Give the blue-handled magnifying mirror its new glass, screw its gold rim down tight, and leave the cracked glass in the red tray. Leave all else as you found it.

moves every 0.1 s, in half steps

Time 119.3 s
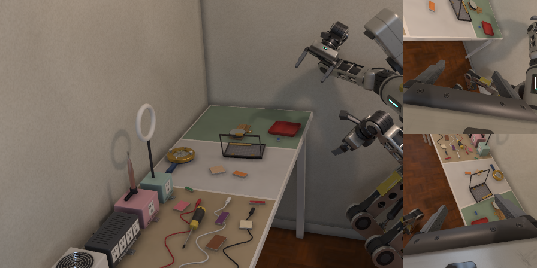C524 R597653718437567460424459551110e635667790 L609681618478561576573459555110e667696552

hold
R500496500 L500496500
R500486500e500486500 L500486500e500486500
R500472500e500470502 L500472500e502470500
R500458500e500458500 L500458500e500458500
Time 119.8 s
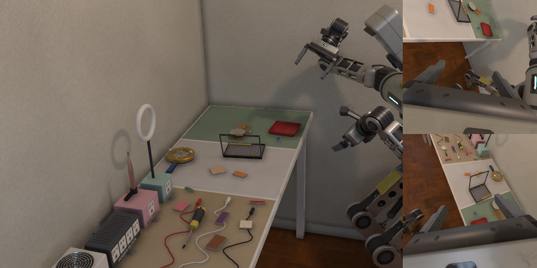C524 R597648718437567460424459551110e635664790 L609676618478561576573459555110e667693552

R500450500e495454497 L500450500e496454501
R500448500e495452497 L500448500e494452501
R500450500e500452498 L500450500e498454500
R500454500e500454500 L500454500e500454500
R500456500e500456500 L500456500e500456500
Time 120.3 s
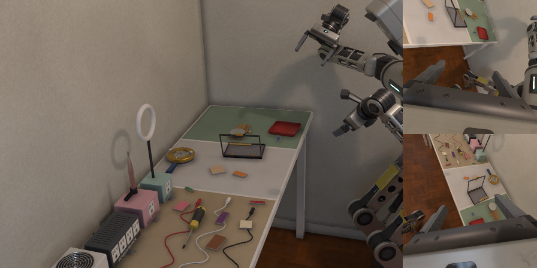C524 R597635718438567460424459550110e634651790 L609662618478561576573459555110e666680552

R500456500e500456500 L500458500e500456500
R500458500e502458502 L500458500e502458500
R500458500e502458502 L500458500e502458500
R500460500e502460502 L500460500e502458500
R500468500e503464503 L500468500e504462499
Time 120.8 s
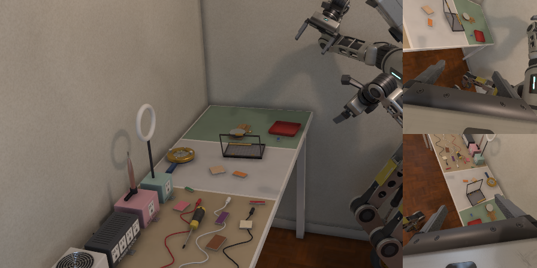C524 R597623718438567460424459550110e635639790 L609651618478561576573459555110e667668552

R500480500e505474505 L500480500e506474501
hold
hold
hold
hold
hold
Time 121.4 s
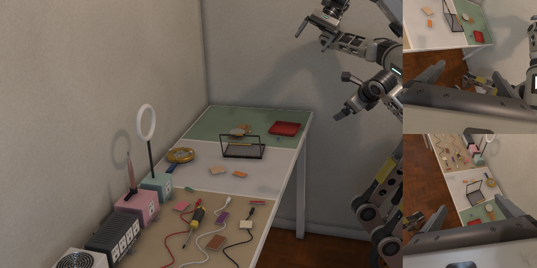C524 R597622718437567460424459551110e635636791 L609649618478561576573459555110e667665552

R492512500494510499500
R478528503489520498500
R458550505483530498500
R444570506477536497500
R436582508473538498500
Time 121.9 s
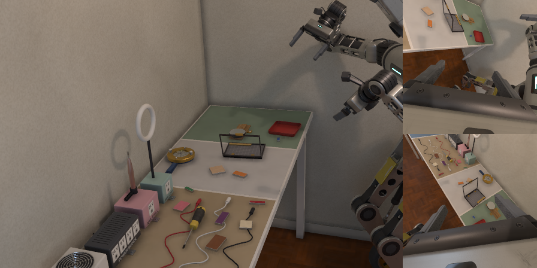C524 R588632718431564466436468570110e638642793 L608649618478561576573459555110e667665552

R436586508473538498500
R435586512471538500500
R437584514469536500500
R502498508498500500500
hold
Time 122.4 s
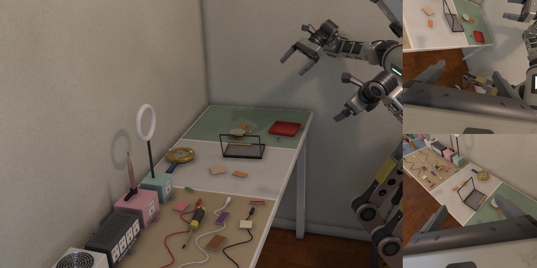C524 R578645718425560471451480585110e641648794 L608650617478561576573459554110e668665552

hold
R500500510
hold
R502502508
Re495508495
Re490518490
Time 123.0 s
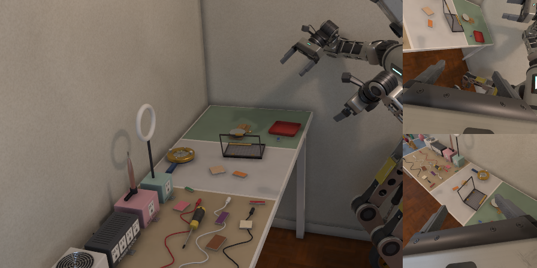C524 R578646718425560471451481585110e641649794 L609650617478561576573459554110e667665552

hold
hold
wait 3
R499502506
Re495512495
Re487528486
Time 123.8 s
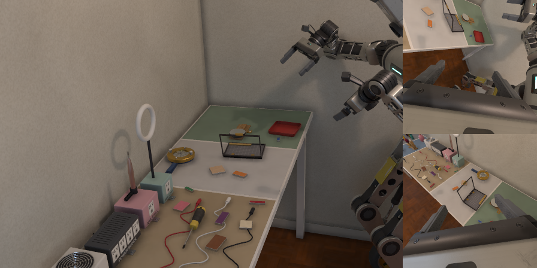C524 R578646719425560471451481585110e640650793 L608649618478561576573459555110e667665552

Re482538481
Re478542476
Re475544469
hold
Re494514491
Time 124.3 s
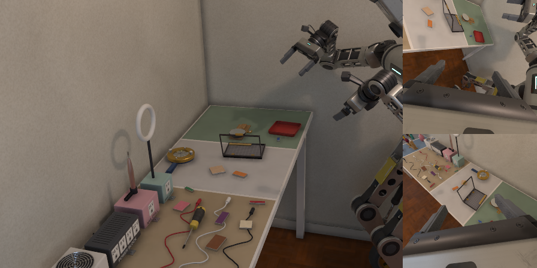C524 R578646719425560471451481585110e635660788 L608649618478561576573459555110e667665552

hold
hold
hold
B504500505
B514500518
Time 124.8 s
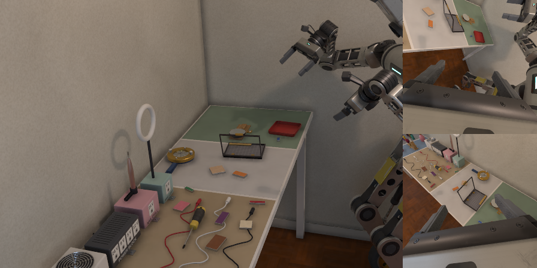C524 R577646718425559470450481585110e634661787 L608649617477561575573459555110e668665552

B527501535
R495502495 B539502550
L497502497 B547503561
B550503566
L502500498 B549503564
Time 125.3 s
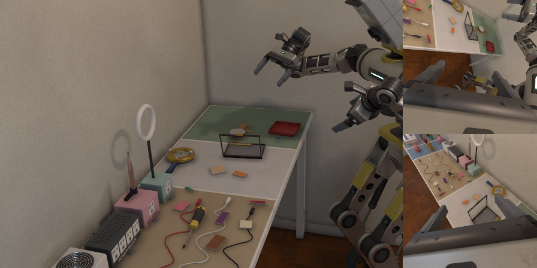C524 R548646687434560455434481572110e593661769 L600649595462561569559459569110e671665545

L502500500 B544502558
B535501546
B523501531
R503498503 B510501513
R503498503 L501498504 B503500497
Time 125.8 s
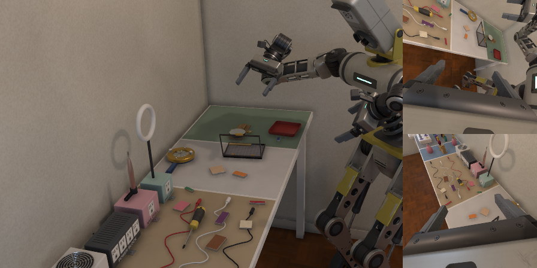C524 R534646667440560447425481564110e564661750 L597649582453561564550459576110e675665541

B505500483
B512500472
R496502501 B519499461
B525499451
L498500502 B529499443
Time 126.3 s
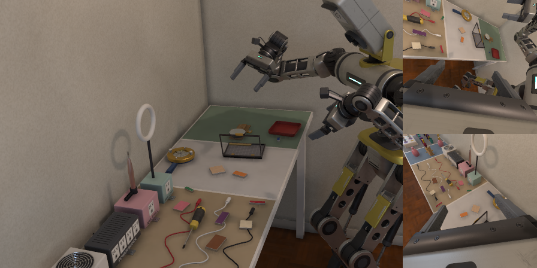C524 R527646682433560456435481574110e568661759 L577649589463561570561459568110e652665537

B532498435
R500502500 L498500500 B534497429
B536497425
R500500502 B537498424
B537498423
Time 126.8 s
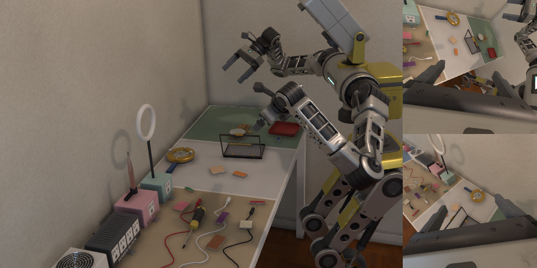C524 R517646713423560476458481589110e578661775 L540649610483561577577459549110e599665539

L500500500 B536497425
L500500502 B534497428
B531498434
B528499441
B524499450
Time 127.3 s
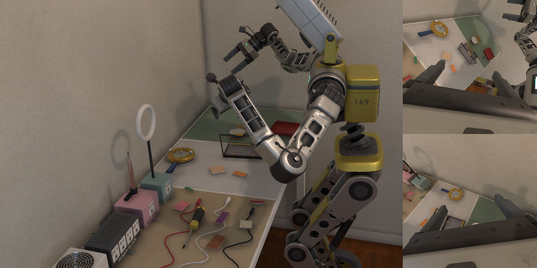C524 R517646742420560496481481596110e591661788 L512649637503561579587459528110e550665554

B520499460
R500500498 B514499470
L502500498 B508500482
hold
L501498496
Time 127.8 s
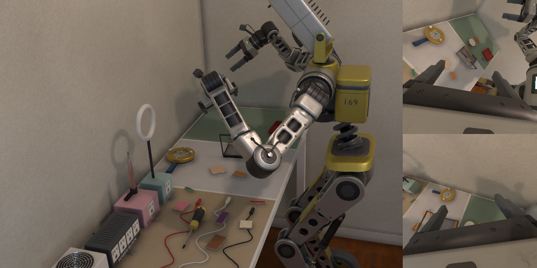C524 R518646751420560502489481598110e597661791 L506649646509561578589459521110e534665563

hold
L500500500
hold
hold
L499506496492492491460
L496514489484480481460
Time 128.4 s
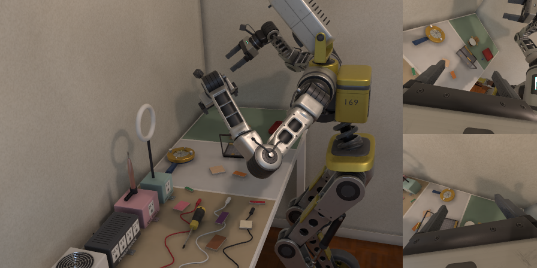C524 R518646751420560502489481597110e597661791 L506650646509563577587458524095e534664562

L489530476473464471460
L484548465463450463478
L480560455461442461500
L477564450461436463500
L476568448462432467500
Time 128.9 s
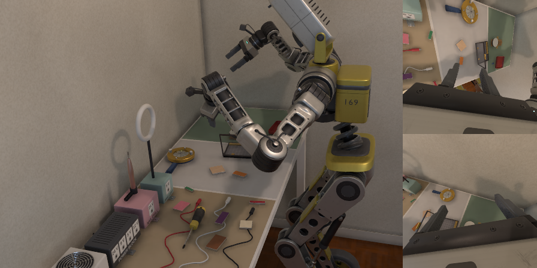C524 R518646751420560502489481597110e597661791 L501663636501583556548450572048e538655556

L476570446463430471500
L476570444464428477500
L473572442466426483500
L473572442466424487500
L475572442470422492500
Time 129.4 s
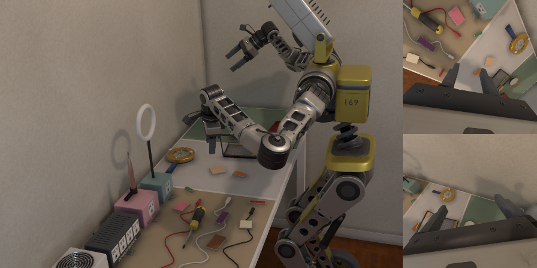C524 R518646751420560502489481597110e597661791 L494682620492597523479476595048e540653554

L475572442471422498500
L475574442470422502500
L474576444471422508500
L474574444474422514500
L477568450477430517500
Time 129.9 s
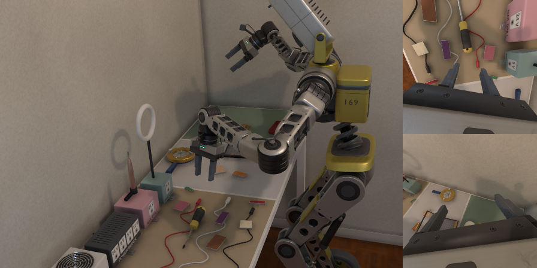C524 R518646751420560502489481597110e597661791 L487703605484598487419494559048e540658555

L481560459481442516500
L488542472486458513500
L492526483492474510500
L497512495
L498504500498498502500
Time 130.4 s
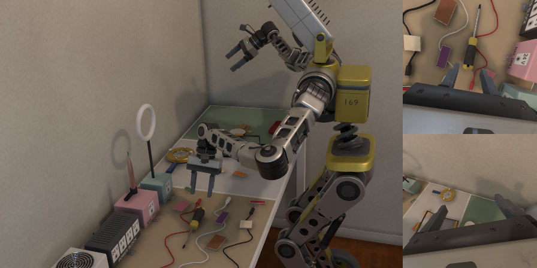C524 R518646751420560502489481597110e597661791 L484713598481594470405490529048e539663558

hold
L500498500500500500500
hold
hold
hold
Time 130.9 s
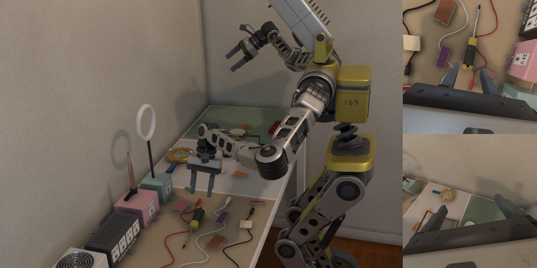C524 R518646751420560502489481597110e597661791 L484713598481593470405489529048e539663558

L499518494
L495540487
L491560479
L489568478
L492554481
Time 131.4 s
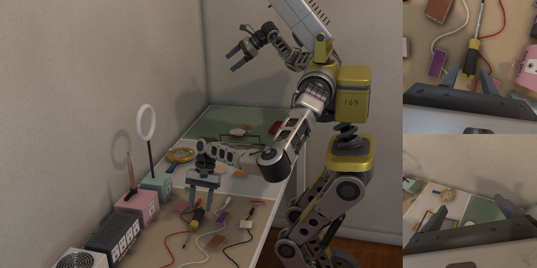C524 R518646751420560502489481597110e597661791 L482726593481593470405490529048e541665558

L493536487
L496524493
L497516497500500500460
L498508498500500500460
L500502500500500500461
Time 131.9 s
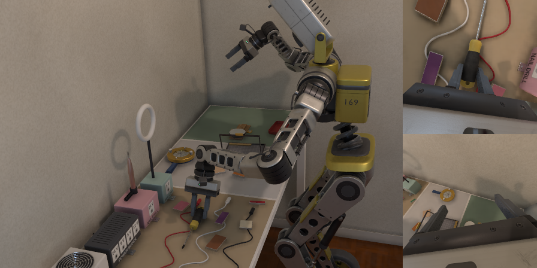C524 R518646751420560502489481597110e597661791 L481731592481593470405490529031e541667558

hold
L500498500
L502480502
L504454507502502500500
L504424520503512493500
L503402532503526485500
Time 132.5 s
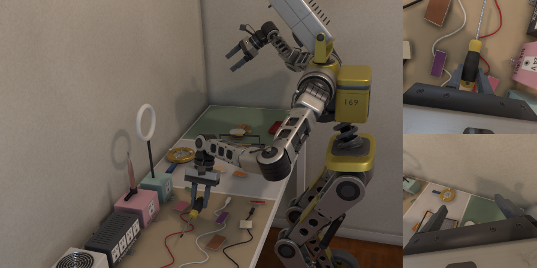C524 R518646751420560502489481597110e597661791 L482719595482595473406493535031e541664557

L501396553506540480500
L502404573508548478500
L503412587509552477500e442492543
L502420596509554477500e434468547
L504424602512554481500e437456548
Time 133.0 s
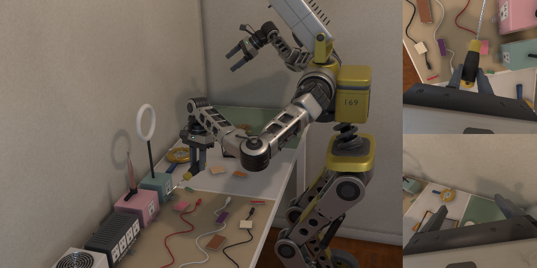C524 R518646751420560503489481597110e597661791 L483694617493599486433505574031e528660566

L504430605515556483500e440452554
L503434608517556484500e444444555
L502438612517556486500e449436558
L502440614518556488500e456436561
R500500500498500500460e500502500 L503442616520558489500e461438568
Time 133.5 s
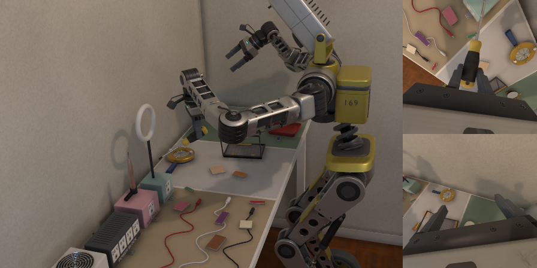C524 R518646751420560502489481598109e596661791 L484677647505600503481498598031e513645582

R497502495484504501460e506508499 L503446616523558491500e467456575
R492506490465508501463 L503450618525560495500
R479514480441510501500 L503456620528560496500
R469522472420514501500 L504460622530562498500
R464526465411516495500 L504466624533564499500
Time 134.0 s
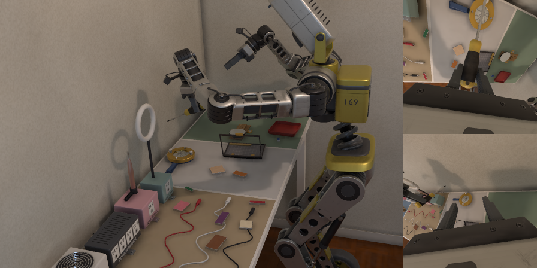C524 R513650746419555481499531595058e597669788 L485665680518596521537473589031e506638605

R461528461410514489500 L504476624535564503500
R458530458412512482500 L504492612536562507500
R458530456413510478500 L502508594536558507500
R455530452414508471500 L501520559528542506500
R453530453417506467500 L502526526517524504500
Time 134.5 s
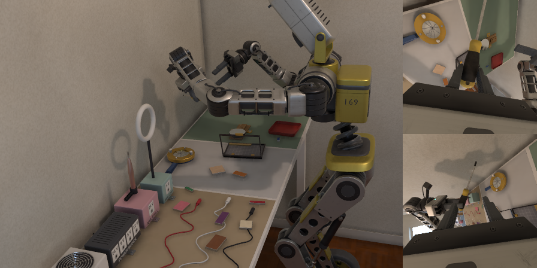C524 R501658734426541447520589540058e592685777 L486665704529588537574455550031e505640626

R455528450425502465500 L499516506509510502500
R459524452436500467500
R467518462454498475500e470524457
R478512474474498485500e479514470
R489506488488500492500
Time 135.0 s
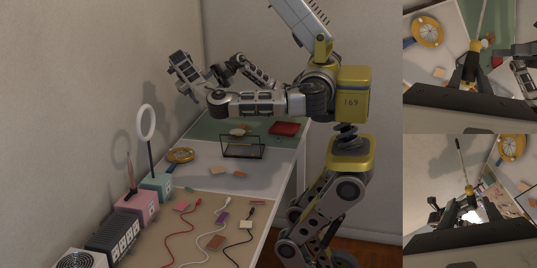C524 R492663724434529431542591499058e584693765 L486667704529588538575454548031e505642625

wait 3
R500500500
hold
hold
R489504488
R476510474
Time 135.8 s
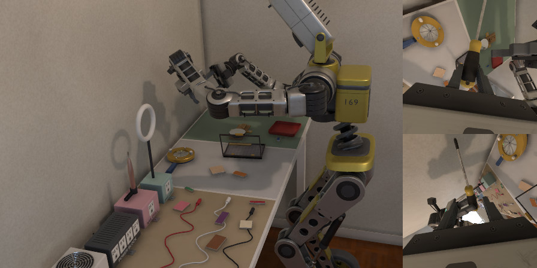C524 R491663723434529431542591498058e583693764 L486667704529588538575454548031e505642625

R461518461
R455520452502502502500
R460518457
R471512469
R482508481
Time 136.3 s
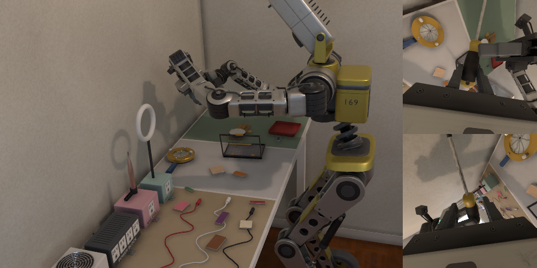C524 R481668712433530432542591499058e576693757 L486667704529588538575454548031e505642625

R489506488500500500460
R495502495500500500460
R500500498500500500460
R502498500500502500474
L500500502500500500512
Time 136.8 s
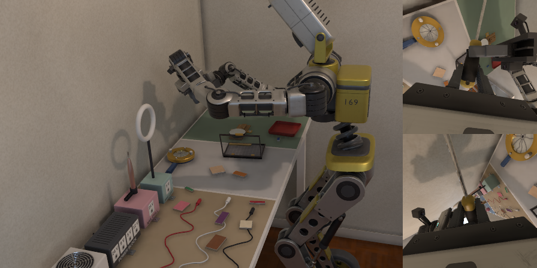C524 R479669711433530432542591499025e575693756 L486667704529588538575454547031e505642625

R500500500
hold
hold
L500500500502498502500
L500502500508496507500
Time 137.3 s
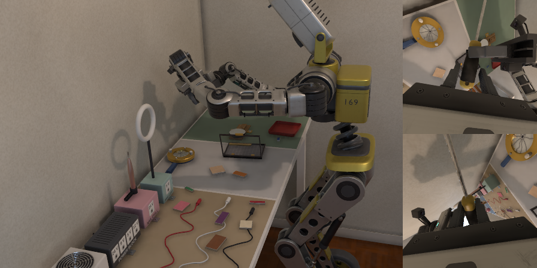C524 R479669711433530432542591498025e575693756 L486667705529588538575454548043e505642625

L498502502515492511500
L495504507527486519500
L496504509537482527500
L495502507541480530500
L495500507543478530500
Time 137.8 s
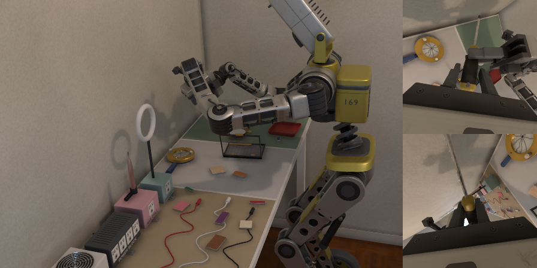C524 R479669711433530432542591498025e575693756 L485668706505578563578457546043e506651609

L496500509543478530500
L495498507544478532500
L495496505544478532500
L497496505541480530500
L499496504537482527500
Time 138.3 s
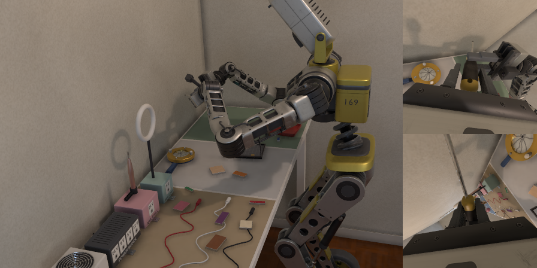C524 R479669711433530432542591498025e575693756 L484667708471544585580461546043e512664593

L498496502531484522500
L498496500524488517500
L498498500517492513460
L500498500508496507460
L500498500503498503467
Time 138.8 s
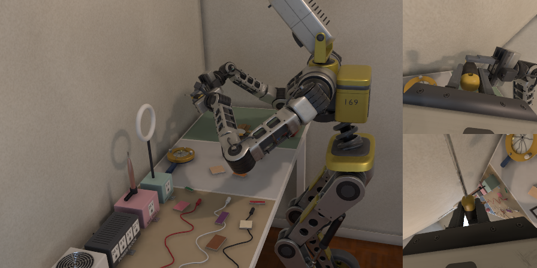C524 R479669711433530432541591499025e575693756 L484667708459522588580463547032e518676592

R500500500498500498500
R500502500498500498527
R500500500
hold
hold
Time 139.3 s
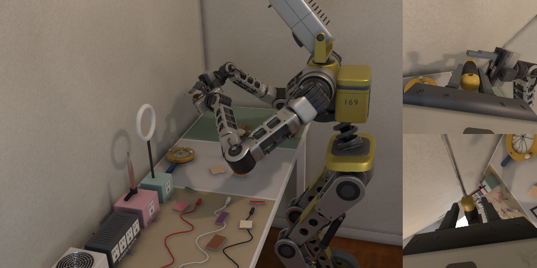C524 R479669711433529432541591499052e575693756 L484667708458521588581464547032e519677592

R502498502
R511494512
R524490526
R539484541
R547480547 L500500500498500500500
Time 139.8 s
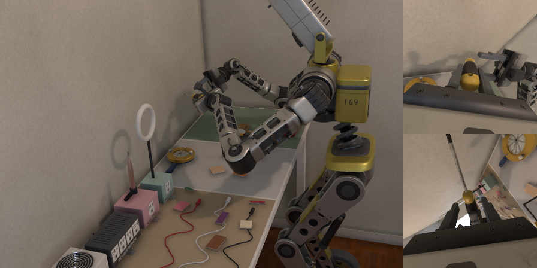C524 R486666717433529432541591498052e579693760 L484667708458521588581464547032e519677592

R537482537 L500502498488504509500
R524490524 L497504497474508522500
R510496510 L496506493457516536500
R503498503 L496508491441524548500
L493508485435532551500
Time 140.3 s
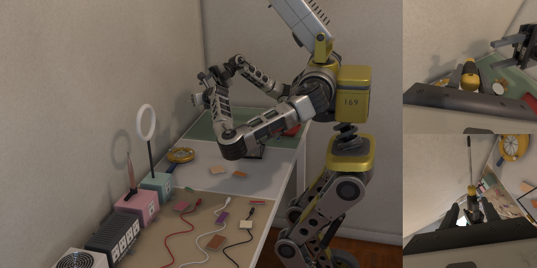C524 R490664722433529432542591498052e583693764 L483668707461541582592507539032e513663591

L492508483435538551500
L494508483437544548500
R500500502502500500500 L494508483436548546500
R506504507512496508500e504502501 L492508481437552542500
R511512512525492519500 L492508481441556539500
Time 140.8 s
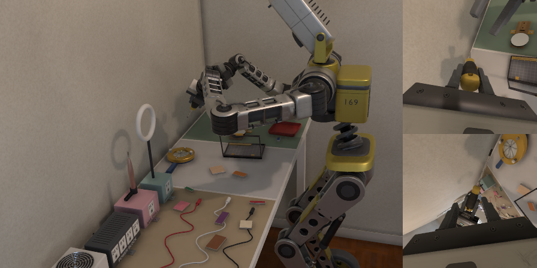C524 R491664723433531432538593505052e583693764 L480670701470571564582553479032e508644595

R508534507542484534500 L494508481444562535500
R497560495559478547482 L494508481445566530500
R484580483567474553500 L493508479446570526500
R478590474569470553500 L493508479448572524500
R473594469571468552500 L495508478451576519500
